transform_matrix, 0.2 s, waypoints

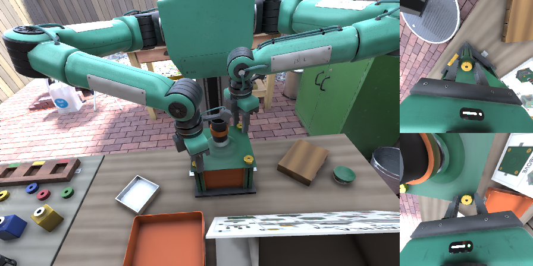R 547 -67 965, 0 0 -100, 92 39 0, 38. L 402 77 966, -1 1 -100, 87 50 0, 38. Base. Camera 912 -6 1392, -75 -8 -65, 0 99 -12
right matrix: -0.390 0.921 0.001 0.547 0.921 0.390 0.002 -0.067 0.002 0.002 -1.000 0.965; gripper: 0.038
left matrix: -0.497 0.867 -0.006 0.402 0.867 0.497 0.007 0.077 0.009 -0.002 -1.000 0.966; gripper: 0.038
base: 0.000 0.000 0.000

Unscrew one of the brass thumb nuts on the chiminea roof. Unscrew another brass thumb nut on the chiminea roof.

right matrix: -0.392 0.920 0.001 0.548 0.920 0.392 0.002 -0.067 0.002 0.002 -1.000 0.966
left matrix: -0.499 0.867 -0.006 0.402 0.867 0.499 0.007 0.077 0.009 -0.002 -1.000 0.966
